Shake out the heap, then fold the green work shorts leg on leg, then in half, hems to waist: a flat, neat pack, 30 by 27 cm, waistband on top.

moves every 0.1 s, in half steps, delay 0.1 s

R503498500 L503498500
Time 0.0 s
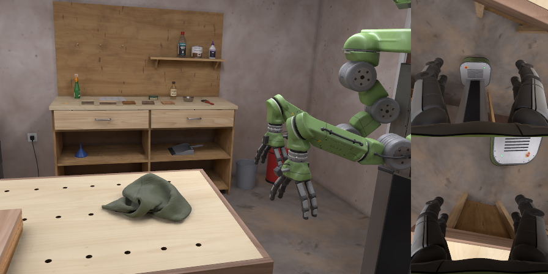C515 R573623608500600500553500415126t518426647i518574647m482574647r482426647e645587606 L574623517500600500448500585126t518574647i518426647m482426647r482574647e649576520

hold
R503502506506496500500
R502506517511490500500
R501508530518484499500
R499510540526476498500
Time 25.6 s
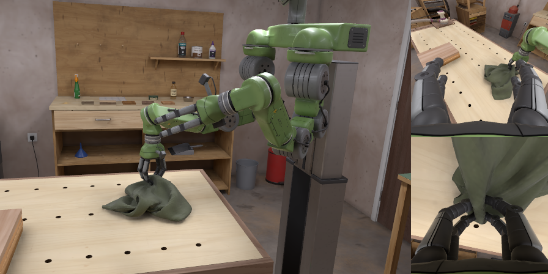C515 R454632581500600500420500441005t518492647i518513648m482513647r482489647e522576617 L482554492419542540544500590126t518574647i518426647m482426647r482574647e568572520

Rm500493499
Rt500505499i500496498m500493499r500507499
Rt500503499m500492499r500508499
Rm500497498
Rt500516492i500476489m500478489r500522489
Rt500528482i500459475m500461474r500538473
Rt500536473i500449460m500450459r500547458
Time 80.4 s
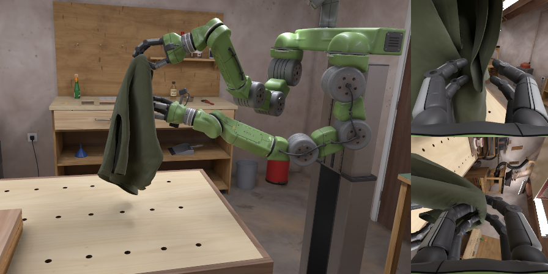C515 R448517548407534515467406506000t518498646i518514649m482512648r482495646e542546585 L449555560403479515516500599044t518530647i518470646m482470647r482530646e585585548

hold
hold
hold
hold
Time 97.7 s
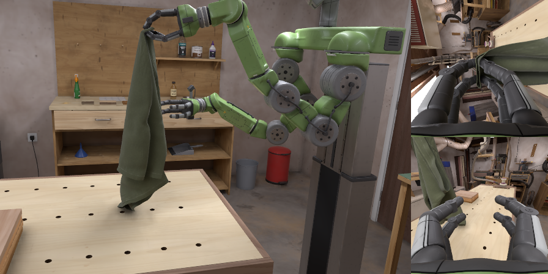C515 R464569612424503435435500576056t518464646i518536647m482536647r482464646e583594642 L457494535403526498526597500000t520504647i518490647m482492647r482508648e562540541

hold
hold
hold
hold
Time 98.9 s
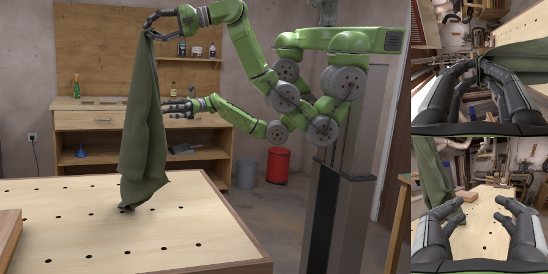C515 R464569612424503435435500576056t518464646i518536647m482536647r482464646e583594642 L457494535403526498526597500000t520504647i518490647m482492647r482508648e562540541

hold
hold
hold
hold
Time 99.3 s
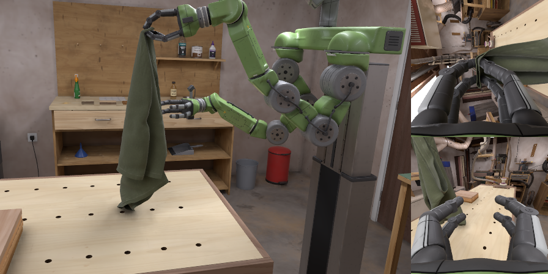C515 R464569612424503435435500576056t518464646i518536647m482536647r482464646e583594642 L457494535403526498526597500000t520504647i518490647m482492647r482508648e562540541

hold
hold
hold
hold
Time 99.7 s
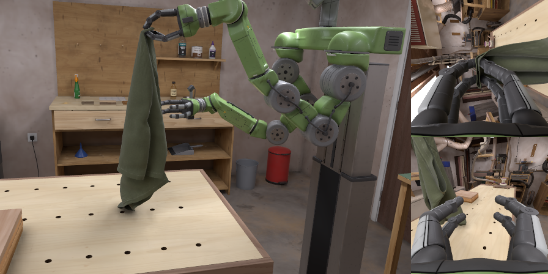C515 R464569612424503435435500576056t518464646i518536647m482536647r482464646e583594642 L457494535403526498526597500000t520504647i518490647m482492647r482508648e562540541

hold
hold
hold
hold
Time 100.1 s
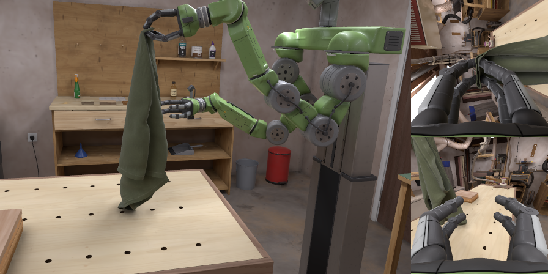C515 R464569612424503435435500576056t518464646i518536647m482536647r482464646e583594642 L457494535403526498526597500000t520504647i518490647m482492647r482508648e562540541

hold
hold
hold
R502492496501496499500
R500484489503492497500
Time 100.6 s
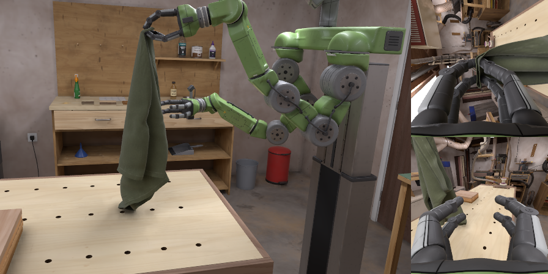C515 R464569612424503435435500576056t518464646i518536647m482536647r482464646e583594642 L457494535403526498526597500000t520504647i518490647m482492647r482508648e562540541

R498478483504488496500
R496476479506486494500 L504498499
R496474476507484493500
R499474473510482493500
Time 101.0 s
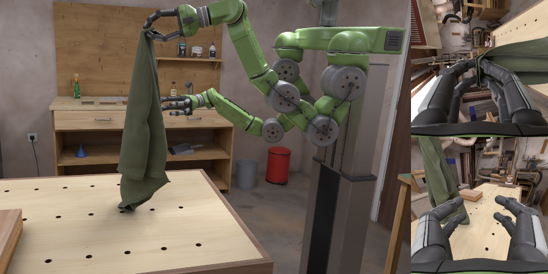C515 R463566609430507429429500570056t518464646i518536647m482536647r482464646e577592643 L457494535403526498526597500000t520504647i518490647m482492647r482508648e563540541

R498476472510480493500
R496478470507480493500
R496480470507482493500
R495484469507482493500
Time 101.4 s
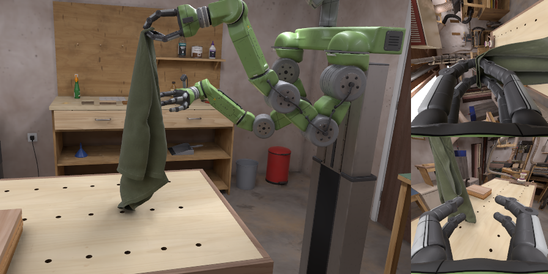C515 R462561602441515420419499559056t518464646i518536647m482536647r482464646e567588644 L457494535403526498526597500000t520504647i518490647m482492647r482508648e563540541

R497484467507480493500
R497486467509482492500
R495488469510482493500
R495490466509482495500
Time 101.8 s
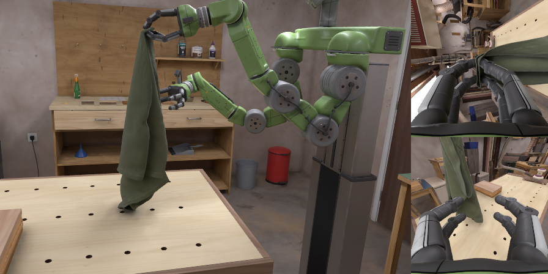C515 R461558595454523414412501548056t518464646i518536647m482536647r482464646e557582644 L457494535403526498526597500000t520504647i518490647m482492647r482508648e563540541

R495492466507482493500
R494492464507482493500
R494494464507482493500
R495494463507482493500
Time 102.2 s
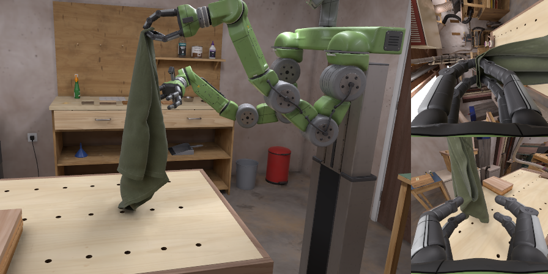C515 R459557588467530411406503535056t518464646i518536647m482536647r482464646e547576643 L457494535403526498526597500000t520504647i518490647m482492647r482508648e563540541

R495496463509482495500
R495496463509482495500
R495500463504490496500
R497502462
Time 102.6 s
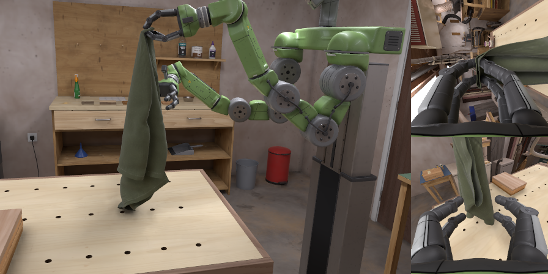C515 R458557580482537409403506522056t518464646i518536647m482536647r482464646e538570640 L457494535403526498526597500000t520504647i518490647m482492647r482508648e563540541

R497508459500500500500
R497512459
R494518459
R495520457
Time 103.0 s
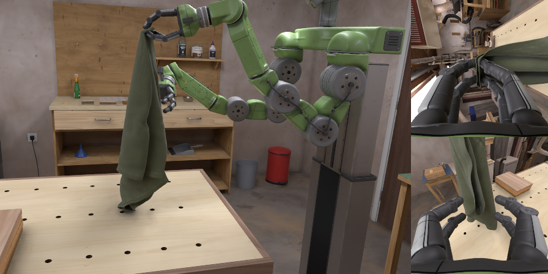C515 R457559571483538409402507521056t518464646i518536647m482536647r482464646e536569636 L457494535403526498526597500000t520504647i518490647m482492647r482508648e563540541

R495520460
R495516466
R498512474
R502510482
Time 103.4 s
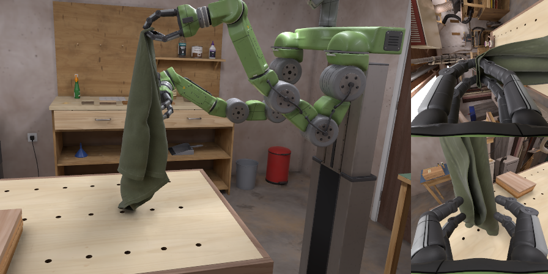C515 R455563562483538409402507521056t518464646i518536647m482536647r482464646e535570633 L457494535403526498526597500000t520504647i518490647m482492647r482508648e563540541

R503506492
R503500497
R503498500
hold
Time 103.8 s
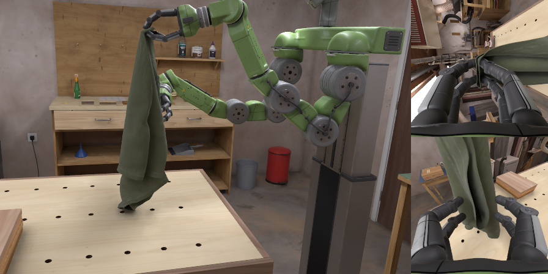C515 R454565560483538409402507521056t518464646i518536647m482536647r482464646e535571632 L457494535403526498526597500000t520504647i518490647m482492647r482508648e563540541

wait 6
R504498499t500504500i500496500m500496500r500504500
Rt500505500i500495500m500495500r500505500
R504500496i500495500m500495500
R504500496t500504500i500495500m500495500r500505500
Rt500504500i500495500m500495500r500505500
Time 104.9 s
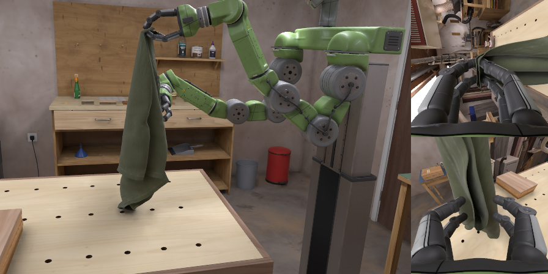C515 R455565559483538409402507521048t518468646i518532647m482532647r482468646e535571631 L457494535403526498526597500000t520504647i518490647m482492647r482508648e563540541

Rt500504500i500495500m500495500
Rt500504500i500495500m500495500r500504500
Rt500504500i500495500m500495500r500504500
Rt500504500i500495500m500495500r500504500
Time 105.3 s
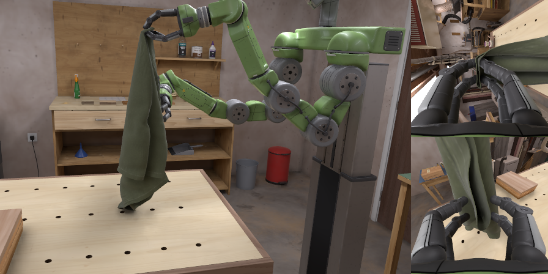C515 R455565559483538409402507521038t518473646i518526647m482526647r482473646e535571631 L457494535403526498526597500000t520504647i518490647m482492647r482508648e563540541

Rt500504500i500495500m500495500r500504500
Rt500504500i500495500m500495500r500504500
Rt500504500i500495500m500495500r500504500
Rt500504500i500495500m500495500r500504500
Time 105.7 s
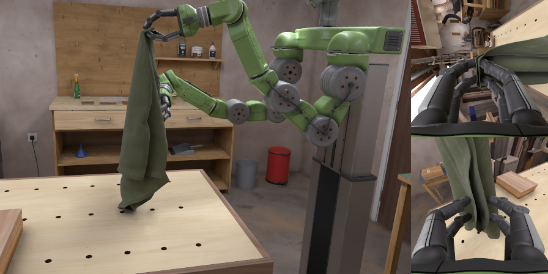C515 R455565559483538409402507521027t518478646i518521647m482521647r482477646e535571631 L457494535403526498526597500000t520504647i518490647m482492647r482508648e563540541

Rt500504500i500495500m500495500r500504500
Rt500504500i500495500m500495500r500504500
Rt500504500i500495500m500495500r500504500
Rt500504500i500495500m500495500r500504500
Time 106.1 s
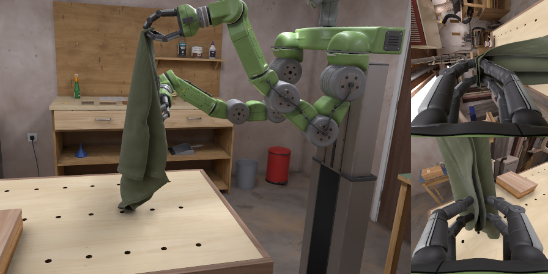C515 R455565559483538409402507521015t518484646i518514647m482514647r482483646e535571631 L457494535403526498526597500000t520504647i518490647m482492647r482508648e563540541

Rt500504500i500495500m500495500r500504500
Rt500504500i500495500m500495500r500504500
Rt500504500i500494500m500495500r500504500
Rt500504500i500494500m500494500r500505500
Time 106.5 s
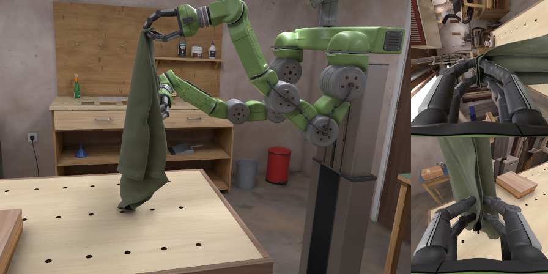C515 R455565559483538409402507521005t518488646i518509647m482509647r482486646e535571631 L457494535403526498526597500000t520504647i518490647m482492647r482508648e563540541

Rt500505500i500494499m500494499r500505500
Rt500506500i500493499m500494500r500505500
Rt500504499m500494499r500506499
Rt500502499i500496498r500507499
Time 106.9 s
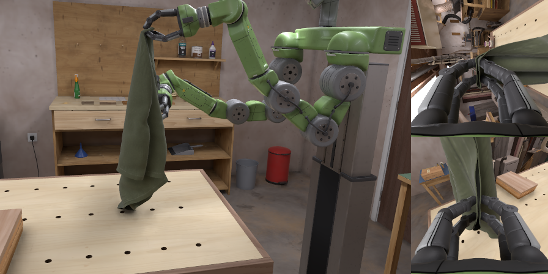C515 R455565559483538409402507521002t518490648i518507648m482506648r482489648e535571631 L457494535403526498526597500000t520504647i518490647m482492647r482508648e563540541

Rm500495498r500506498
Rt500517492i500477488m500477488r500522489
Rt500529483i500461473m500461472r500538474
Rt500537474i500451458m500451457r500548460
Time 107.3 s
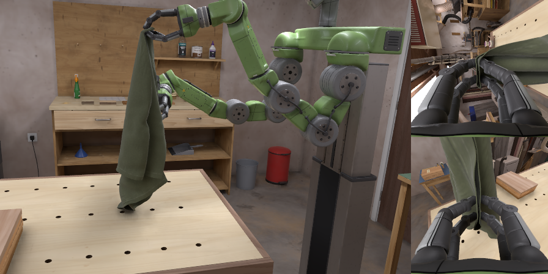C515 R455565559483538409402507521001t518490648i518507648m482506648r482489648e535571631 L457494535403526498526597500000t520504647i518490647m482492647r482508648e563540541

Rt500537475r500548461
Rm500452458
hold
hold
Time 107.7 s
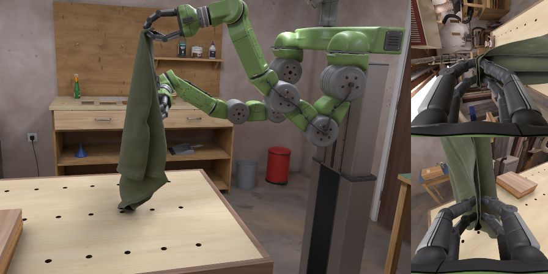C515 R455565559483538409402507521000t518491647i518507648m482505648r482489648e535571631 L457494535403526498526597500000t520504647i518490647m482492647r482508648e563540541

hold
hold
hold
R504494507503500503500 L506498500
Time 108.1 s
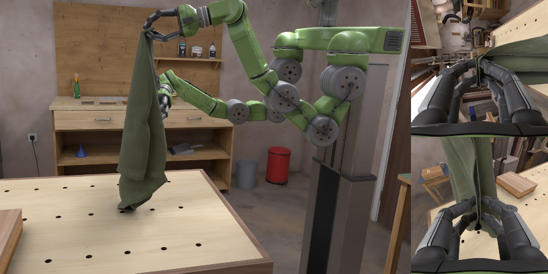C515 R455565559483538409402507521000t518491647i518507648m482505648r482489648e535571631 L457494535403526498526597500000t520504647i518490647m482492647r482508648e563540541

R502490514507502507500 L509498497e494502500
R502486523510504510500 L510498496500498500500
R502482526512504513500 L511496495500496500500
R502478528512504516500 L511496495
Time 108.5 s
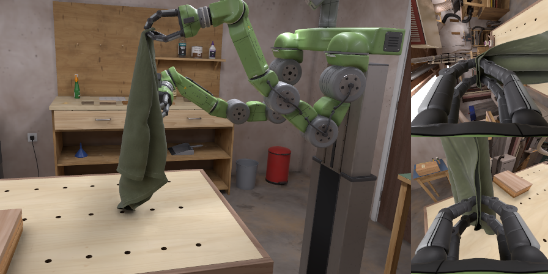C515 R454563563479541411403500523000t518491647i518507648m482505648r482489648e536571632 L458494534403526497526597501000t520504647i518490647m482492647r482508648e563541541

R501476530514504517500 L513500493500496497500
R501476530515504516500 L513500493500496497500
R501474530515504516500 L513500493500496500500
R499474528515504516500 L512500492500496500500
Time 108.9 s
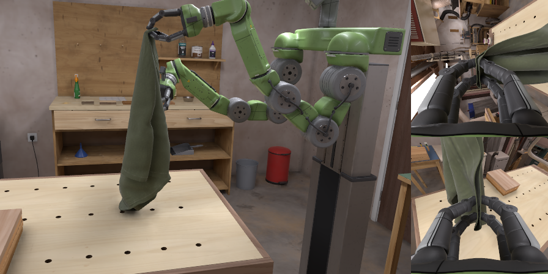C515 R454559569471547417404486525000t518491647i518507648m482505648r482490648e537569633 L460494533404527495527596501000t520504647i518490647m482492647r482508648e563541541

R501472527515504516500 L512500492500496500500
R502470526515504516500 L513498493500496497500
R504470524514504517500 L513498493500496497500
R502468526514504517500 L513498493500496500500
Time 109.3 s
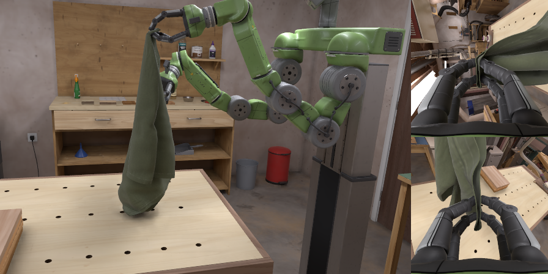C515 R453552576461552424408469526000t518491647i518507648m482505648r482490647e537567634 L462495531405528491528596503000t520504647i518490647m482492647r482508648e564541541

R504470524515504516500 L513500493500496500500
R502468523515504516500 L513498493
R502466520515504516500 L512498492500496500500
R502464520514504517500 L512500492500496497500
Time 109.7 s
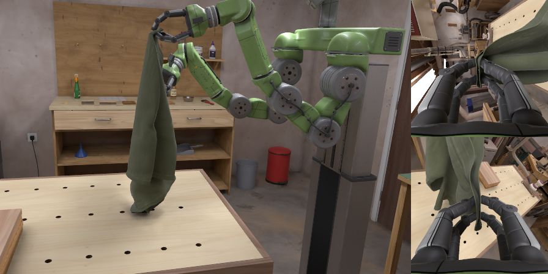C515 R452546581453555431414456524000t518491647i518507648m482505648r482490647e537564634 L464495529405529489528596503000t520504647i518490647m482492647r482508648e564542541

R504466518514504517500 L513500493500496497500
R504464518515506516500 L513498493500496500500
R504462518515506516500 L513500493500496500500
R505462517514504517500r500547462 L512500492500496500500
